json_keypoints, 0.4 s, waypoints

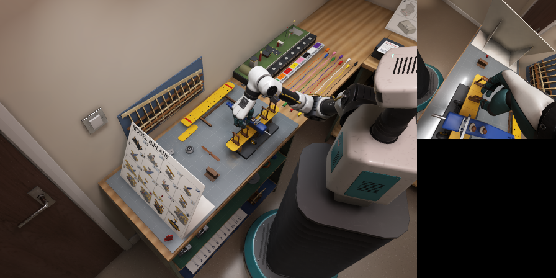R 376 -251 1040, -12 -10 -99, 61 78 -15, 13, tips 15 33 124, 24 61 126, 6 61 125, -10 41 65, -22 40 58. Base. Camera 300 541 2071, 17 -54 -82, -97 -24 -4
{"arm": {"points": [390.1, -239.0, 1158.9, 366.0, -263.7, 1042.8, 386.0, -238.3, 1037.8], "thumb": [14.6, 33.1, 124.1], "index": [23.9, 61.0, 125.8], "middle": [6.0, 60.5, 125.1], "ring": [-9.9, 40.9, 64.9], "little": [-21.7, 39.8, 58.3]}, "base": [0.0, 0.0, 0.000]}

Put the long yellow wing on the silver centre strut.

{"arm": {"points": [391.1, -240.4, 1160.7, 362.3, -270.2, 1045.6, 391.3, -234.1, 1038.6], "thumb": [14.6, 21.1, 124.1], "index": [23.9, 73.0, 124.8], "middle": [6.0, 72.5, 125.1], "ring": [-9.9, 39.9, 65.9], "little": [-21.3, 38.8, 59.7]}, "base": [-0.1, 0.0, -0.001]}
